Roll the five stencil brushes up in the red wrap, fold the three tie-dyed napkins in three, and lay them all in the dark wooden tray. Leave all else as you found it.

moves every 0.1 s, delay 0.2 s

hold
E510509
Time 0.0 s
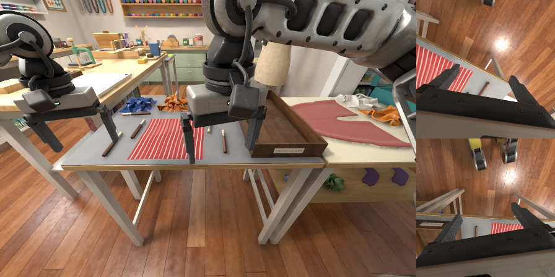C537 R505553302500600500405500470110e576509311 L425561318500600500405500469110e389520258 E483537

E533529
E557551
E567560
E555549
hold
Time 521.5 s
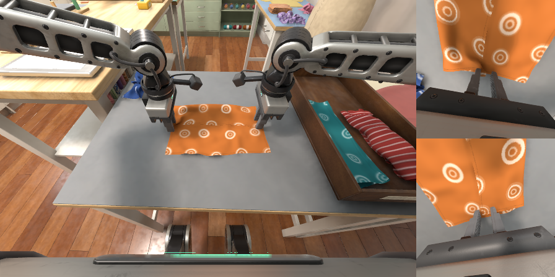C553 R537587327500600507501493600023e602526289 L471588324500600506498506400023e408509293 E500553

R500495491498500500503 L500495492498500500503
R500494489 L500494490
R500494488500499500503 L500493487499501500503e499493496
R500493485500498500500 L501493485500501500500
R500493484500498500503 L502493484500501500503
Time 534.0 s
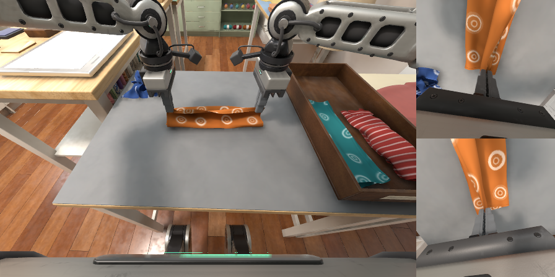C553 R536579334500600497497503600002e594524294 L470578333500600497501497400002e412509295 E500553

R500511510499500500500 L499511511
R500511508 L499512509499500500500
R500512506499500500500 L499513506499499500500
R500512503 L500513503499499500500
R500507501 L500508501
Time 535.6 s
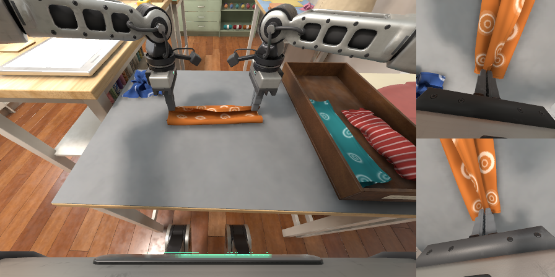C553 R535582338500600494498506600002e591524296 L470582338500600494503494400002e415512297 E500553

R500499493 L500499494e497495498
R500501494 L500501494e497496498
R500504494 L500504493e496499498
R500506495 L499506494500500500500e497501499
R500507496 L499507496
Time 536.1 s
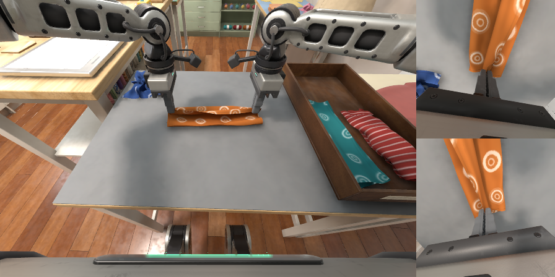C553 R535583335500600494498506600002e593524295 L470583335500600494502494400002e413511296 E500553

R500508497 L500509497
R500508498 L500509498
R500505499 L500505499
hold
hold
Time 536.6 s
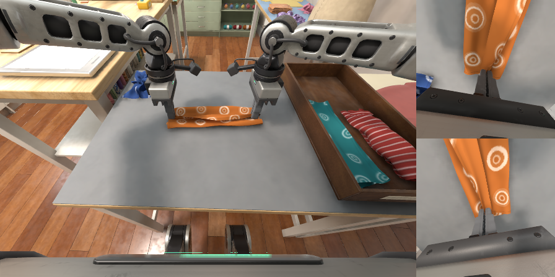C553 R535586333500600494498506600002e594526295 L470586333500600495503495400002e413512297 E500553

hold
R500498501498500500500 L500499500498500500500
R500496501496501500500 L500497501495501500500
R500495502495501500500 L500496502494501500500
R500495502494501501500 L500495502495500500500
R500496504494500500500 L500496504494500500500
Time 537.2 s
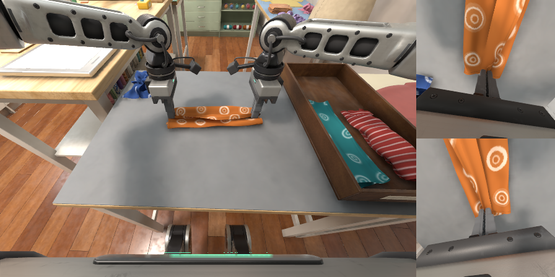C553 R535585334500599489499511599002e592526296 L470585333500599489502489401002e414513297 E500553

R501497505494500500500 L500497506493500500500
R501498507493500500500 L500498507494500501500
R500499508493500500500 L500498507494500501500
R500500508494500500500 L500500508494500500500
R500502508494500500500 L500502508494500500500
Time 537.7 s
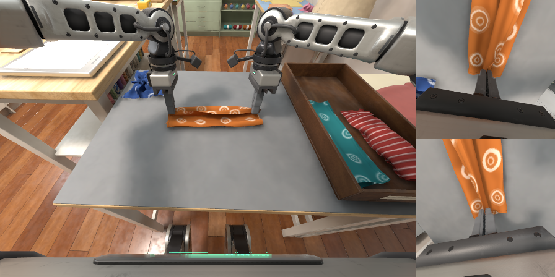C553 R535583337499597477499523597002e586526299 L470583337499597477502477403002e419515300 E500553

R500503508495500500500 L500504507494500500500
R501504507495500500500 L500504508495500500500
R501505505496500500500 L500505506496500500500
R500506504497500500504 L500505504498500500504
R500504503 L500504503
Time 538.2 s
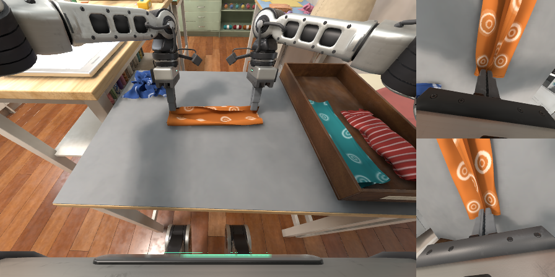C553 R535585341499594467499533594002e580529302 L470585341500594467502467406002e426520303 E500553

R500502502501500499509 L500503502500500501509
R500501503504500500500 L500502503503500501500
R500500504506500500508 L500504503506500500508
R500500505507500500500 L499503504507500500500
R500500506508500500508 L499501505508500500509
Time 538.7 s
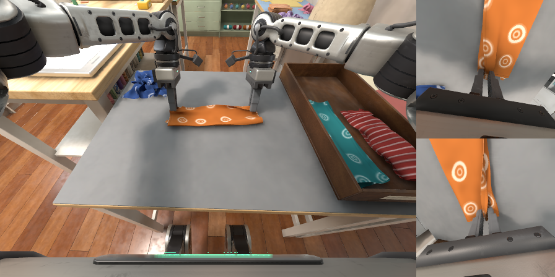C553 R535586343499596470499530596020e580529302 L470586342500596471502471404019e426520303 E500553

R500500505508500500500 L500501505508500500500
R500500504507500500500 L500500504507500500500
R500500502504500500500 L500500502504500500500
L500500501
hold
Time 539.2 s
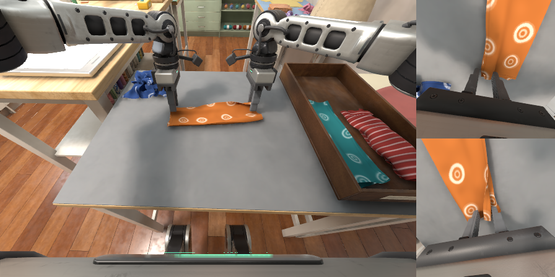C553 R535586345500598483499517598028e583528300 L470587345499598483502483402028e423518302 E500553

hold
R500500502504500500504 L500500500501499500500
R501499504508499500508 L500499500502499500503
R501499505509499500500 L499499499502500499500
R500499506508499500500 L499499499502500499500
R500499507505499500500 L499499500502499500500
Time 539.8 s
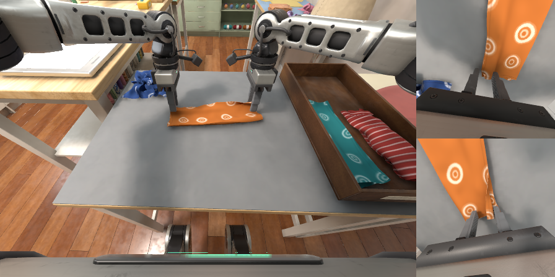C553 R535586346500600491498509600036e586527299 L470587345500599485503485401031e421517301 E500553

R501500508503500500500 L499499500503499500500
R500500509
R500500509501499500503 L499500500502500500504
R500501509 L500500500502499500500
R500501508501499500500 L500500500502499500500
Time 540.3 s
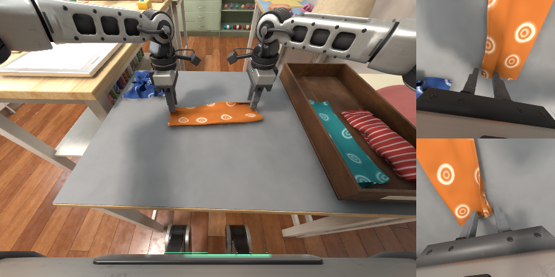C553 R536586350500600498497502600036e585527299 L469586344501599489504489401033e419516300 E500553

R500500507 L499500500
R500500504501500500500
R499498502
R498497500499500500500
R497497497498499500500
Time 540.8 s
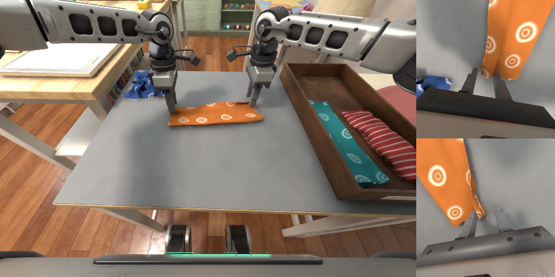C553 R536586354500600499496501600039e584527300 L469586344501600491504491400035e418516300 E500553

R498499495497499500497 L500501500500499500500
R498501494497499500500
R498502493497499500500 L499501499
R498501494497499500500
R499500495497499500500
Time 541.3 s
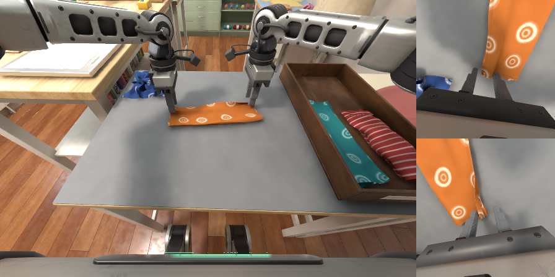C553 R534585352500600495495505600036e582527301 L469586344501600491505491401035e418516300 E500553

R499500497498499500500
hold
hold
hold
R500502501
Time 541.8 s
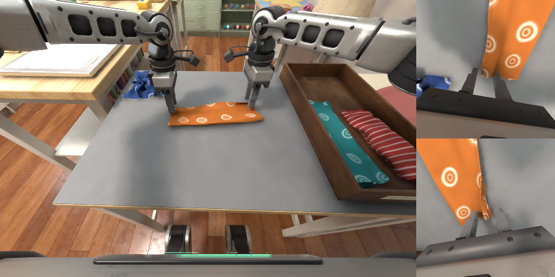C553 R534586350500600492493508599036e582527301 L469586344501600491505491401035e418516300 E500553

R500503501 L500502501
R500504500 L500503501
R500505500500500500497 L500503500500500501500
R500505501 L500503500
R500504501 L500504500
R499504501 L500503500
